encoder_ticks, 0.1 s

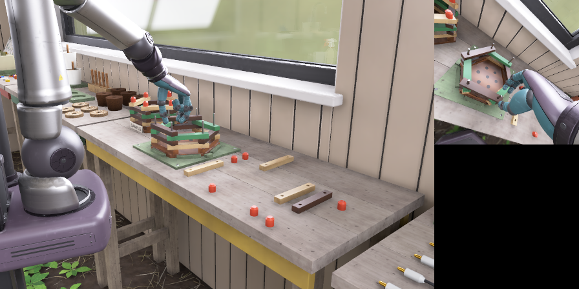R joints -18 0 27 118 -28 36 51, 373 263 124, -7 1 -100, 97 23 -7, 28, tips 15 28 126, 23 71 125, 4 71 125, -10 40 66, -22 39 60. Torso joints 516. Base. Camera 91 -819 422, 34 88 -32, 93 -36 -1
1843,2050,2353,3386,1735,2455,2628,28,15,28,126,23,71,125,4,71,125,-10,40,66,-22,39,60,516,0,0,2048

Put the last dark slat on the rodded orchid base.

1875,2032,2323,3404,1702,2476,2704,35,15,22,125,24,70,125,6,70,125,-10,40,66,-21,39,60,516,0,0,2048
